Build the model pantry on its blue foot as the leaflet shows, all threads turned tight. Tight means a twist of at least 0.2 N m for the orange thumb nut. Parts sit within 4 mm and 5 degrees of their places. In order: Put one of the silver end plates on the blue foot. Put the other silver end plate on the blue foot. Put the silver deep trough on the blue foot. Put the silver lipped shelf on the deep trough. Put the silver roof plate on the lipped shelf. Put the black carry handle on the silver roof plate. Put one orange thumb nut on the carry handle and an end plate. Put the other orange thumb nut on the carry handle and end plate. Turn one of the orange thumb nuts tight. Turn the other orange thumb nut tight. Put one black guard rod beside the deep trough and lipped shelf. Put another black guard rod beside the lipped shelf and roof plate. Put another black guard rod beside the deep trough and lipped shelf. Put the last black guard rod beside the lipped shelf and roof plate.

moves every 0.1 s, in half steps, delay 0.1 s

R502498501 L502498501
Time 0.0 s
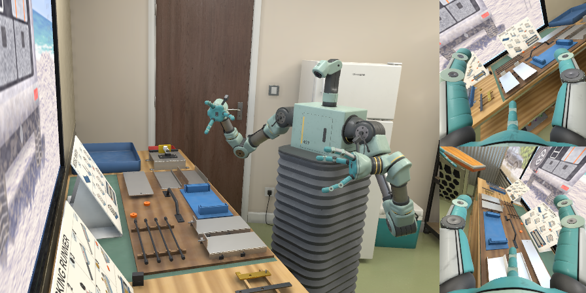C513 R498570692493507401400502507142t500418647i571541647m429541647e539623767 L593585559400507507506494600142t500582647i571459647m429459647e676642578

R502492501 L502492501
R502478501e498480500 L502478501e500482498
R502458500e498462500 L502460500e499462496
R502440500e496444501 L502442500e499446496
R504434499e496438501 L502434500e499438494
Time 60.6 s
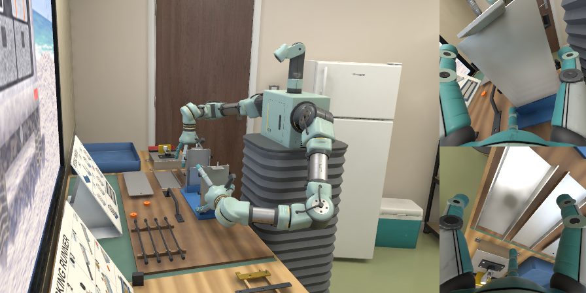C513 R468625698500600500405500468142t500415645i573542645m427543645e494572763 L497620590471501596596500529142t500587645i584451639m417452639e584616532

hold
hold
L507490480491504490500
L515480457482508478500
L525468432470508462500
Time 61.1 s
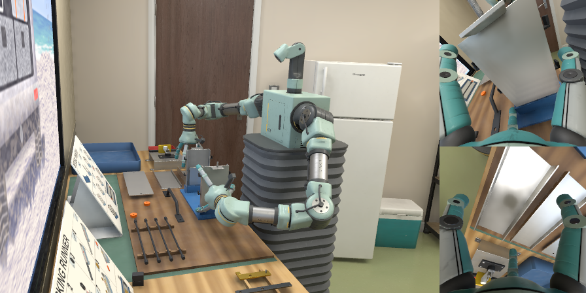C513 R468625698500600500405500468142t500415645i573542645m427543645e494572763 L497620589472503596596499528142t500587645i584451639m416452639e584615532

L535460415464504451500
L546454407456496447500
L552450407454488445500
L553444420455478449500
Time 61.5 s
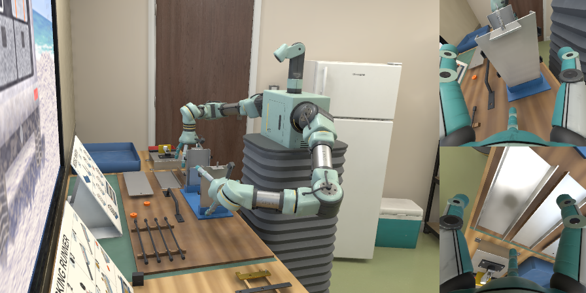C513 R468625698500600500405500468142t500415645i573542645m427543645e494572763 L502615576478529593594480528142t500587645i584451639m416452639e585599520

L546440435455468451500
L532430463458460454500
L516422490462452460500
L504416516465446465500
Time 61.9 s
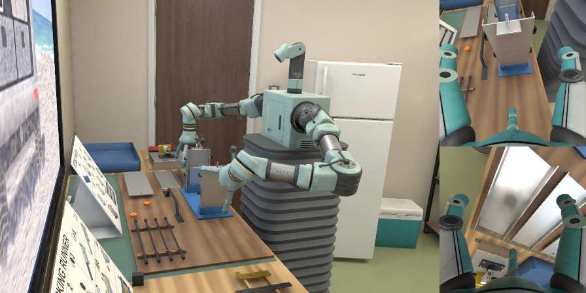C513 R468625698500600500405500468142t500415645i573542645m427543645e494572763 L509606565475557579579465550142t500587645i584451639m416452639e593578511

L495416530469444473500
L493424532475446479500
L492436529483454488500
L496456519490468494500
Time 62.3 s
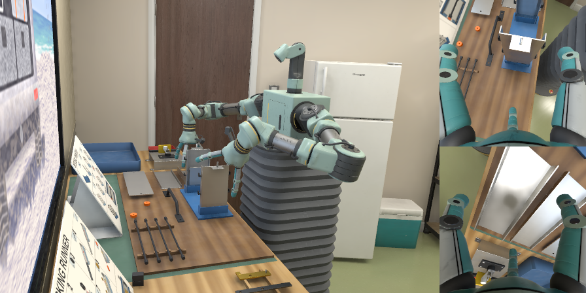C513 R468625698500600500405500468142t500415645i573542645m427543645e494572763 L508594569465573558555466576142t500587645i584451639m416452639e593568509

hold
hold
hold
hold
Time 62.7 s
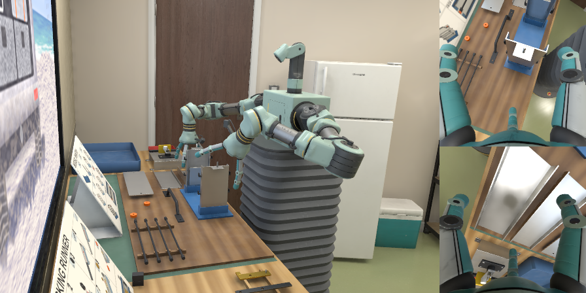C513 R468625698500600500405500468142t500415645i573542645m427543645e494572763 L507590570460575552546467583142t500587645i584451639m416452639e591565508

L502498501500500500500
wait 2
R502522501 Lt500493502i484510508m514508508
R502548501 Lt500489502i480512508m517510508
R502572501 Li483510506
R502578501 Lt500496500m510506502
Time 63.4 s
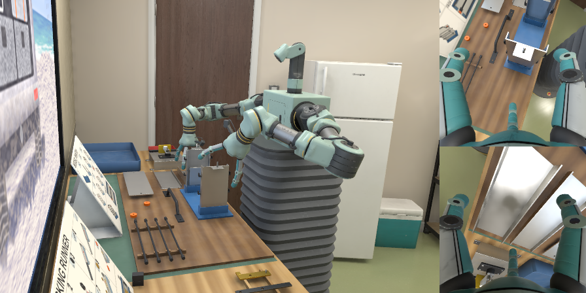C513 R468628698500600500405500468142t500415645i573542645m427543645e494574763 L507590570460575552546467583142t500581646i573458645m426457644e591565508

R500572502 Lt500501500i491505500m511506500
R500558502 Lt500501500i489506500m510506500
R502538501 Lt500497500i489506500m510506500
Lt500490500i489506500m510506500
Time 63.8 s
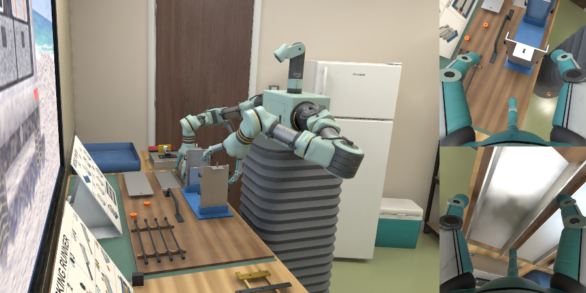C513 R468640698500600500405500468142t500415645i573542645m427543645e496580762 L507590570460575552546467583125t500577647i558467646m441466647e591565508

Lt500489500i489506500m510506500
Lt500489500i489506500m510506500
Lt500491500i489506500m510506500
Lt500491500i490506500m510506500
